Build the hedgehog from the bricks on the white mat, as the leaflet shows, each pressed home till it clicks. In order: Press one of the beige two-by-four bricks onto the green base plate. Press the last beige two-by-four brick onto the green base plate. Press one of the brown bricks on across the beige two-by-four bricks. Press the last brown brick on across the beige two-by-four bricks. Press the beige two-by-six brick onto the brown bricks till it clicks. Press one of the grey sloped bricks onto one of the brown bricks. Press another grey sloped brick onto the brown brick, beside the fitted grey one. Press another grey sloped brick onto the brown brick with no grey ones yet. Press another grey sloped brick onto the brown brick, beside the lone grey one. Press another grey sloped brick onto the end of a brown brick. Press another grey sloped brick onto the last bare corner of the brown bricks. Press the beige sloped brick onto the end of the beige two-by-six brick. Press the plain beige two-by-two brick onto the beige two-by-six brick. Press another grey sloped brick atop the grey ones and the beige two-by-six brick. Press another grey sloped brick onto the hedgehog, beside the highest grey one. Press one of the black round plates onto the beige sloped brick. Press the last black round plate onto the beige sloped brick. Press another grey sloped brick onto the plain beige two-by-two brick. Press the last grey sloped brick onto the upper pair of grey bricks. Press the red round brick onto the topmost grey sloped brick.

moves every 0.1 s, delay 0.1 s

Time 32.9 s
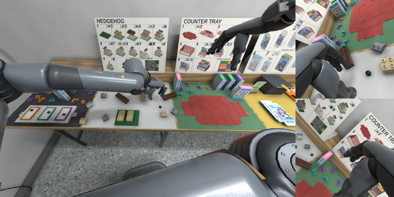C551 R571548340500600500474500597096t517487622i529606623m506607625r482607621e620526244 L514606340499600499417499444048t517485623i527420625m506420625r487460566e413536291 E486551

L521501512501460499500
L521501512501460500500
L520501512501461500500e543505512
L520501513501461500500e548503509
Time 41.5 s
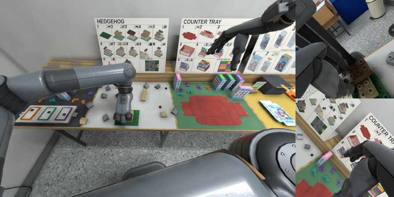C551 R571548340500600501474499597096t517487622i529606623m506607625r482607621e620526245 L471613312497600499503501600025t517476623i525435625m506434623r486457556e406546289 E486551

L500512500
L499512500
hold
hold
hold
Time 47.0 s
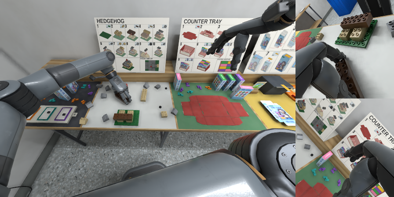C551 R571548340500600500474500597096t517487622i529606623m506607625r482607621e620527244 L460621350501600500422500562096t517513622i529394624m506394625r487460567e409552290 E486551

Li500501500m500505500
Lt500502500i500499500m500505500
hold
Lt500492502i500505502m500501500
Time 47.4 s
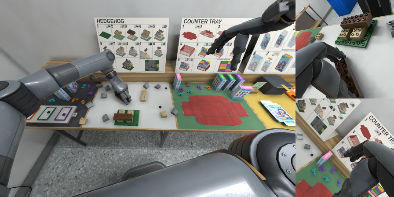C551 R571548340500600500474500597096t517487622i529606623m506607625r482607621e620527244 L460621350501600500422500562096t517512622i529395624m506399625r487460567e409552290 E486551

Lt500481504i499509502m500503500r500500497
Lt501475505i499512503m500507501
L500496500t501476504m500509500r500500497
L501489499m500509501r500500497
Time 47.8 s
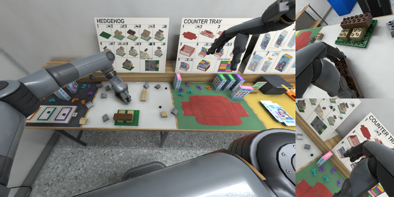C551 R571548340500600500474500597096t517487622i529606623m506607625r482607621e620527244 L460620350500600500422500562093t516507623i529397624m506398625r487460564e409551290 E486551

L501481499t501480504i499511503m500510501r500500497
L501476497r500500497e495486498
L503473490500496500500r500500497e487483491
L506473478500488500500e473480480
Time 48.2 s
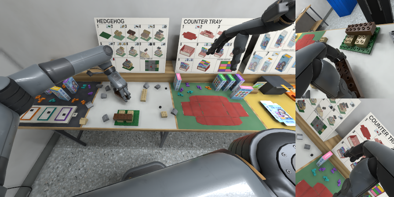C551 R571548340500600500474500597096t517487622i529606623m506607625r482607621e620527244 L461611348500600500420500560092t516507624i529398625m506399625r487460560e406546287 E486551

L510479467500480500500t501479503r500499497
L512488459500473500500
L513496457500470500500
L512501461500472499500r500499499e473481463
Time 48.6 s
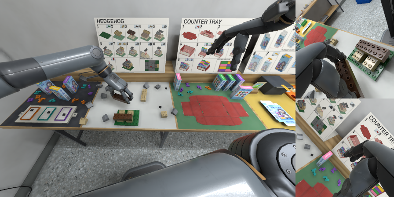C551 R571548340500600500474500597096t517487622i529606623m506607625r482607621e620527244 L466604331499600501404498527092t516507624i529398625m506399625r487459557e390538273 E486551

L510504470500479499500
L507506479499486499500
L504506488499492499500
hold
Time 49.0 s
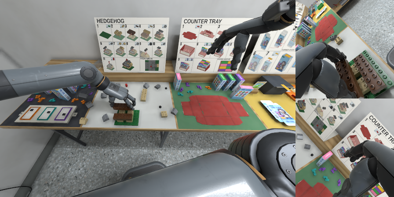C551 R571547340500600500474500597096t517487622i529606623m506607625r482607621e620527245 L469606321499600500400499504092t516507624i529398625m506399625r487458557e385533264 E486551

L500501499
hold
hold
L501501498498500501500
L502503497497500503500
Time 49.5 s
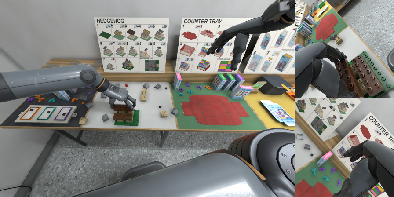C551 R571547340500600500474500597096t517487622i529606623m506607625r482607621e620527245 L469606321499600500400499503092t516507624i529398625m506399625r487458557e385534264 E486551

L502507498498500503500
L501510499
L500511498
L499509497
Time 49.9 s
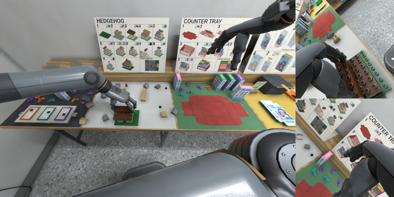C551 R571548340500600500474500597096t517487622i529606623m506607625r482607621e620527244 L469610320496600497400496503092t516507624i529398625m506399625r487458557e386535266 E486551

L499506498
L500504499
L500504500
L500503500
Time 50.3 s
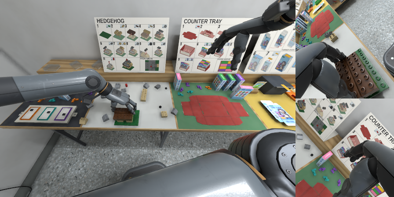C551 R571547340500600500474500597096t517487622i529606623m506607625r482607621e620527244 L469612319496600497400497503092t516507624i529398625m506399625r487458557e386536266 E486551

L500502500
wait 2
L501502500t502470503i499515503m500514500r500499500
L501501500499500500500t503467502i499516503m500515500
Lt503466502i499516503
L500501501i499515503
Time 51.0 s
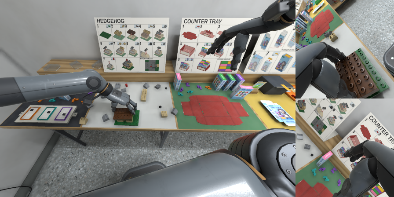C551 R571547340500600500474500597096t517487622i529606623m506607625r482607621e620527245 L470613319496600497400496503091t516507624i529399625m506400625r486457557e386536266 E486551

L499501501
Li499515503
L499501500
L499501499
L500501498
hold
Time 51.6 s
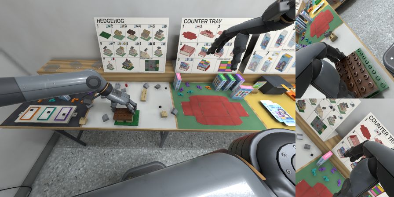C551 R571548340500600500474500597096t517487622i529606623m506607625r482607621e620527244 L469613319496600497400496503091t517506624i529398625m506399625r486457557e386536266 E486551

L500502499
L500503500
L500505500
L500507500
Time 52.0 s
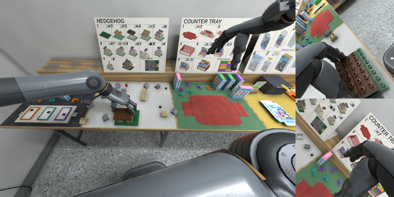C551 R571547340500600500474500597096t517487622i529606623m506607625r482607621e620527245 L469613320496600497400497503091t517507624i529398625m506399625r486457557e386536267 E486551

L500509500
L500512500
L500514500t501466502i499516503
L499515500
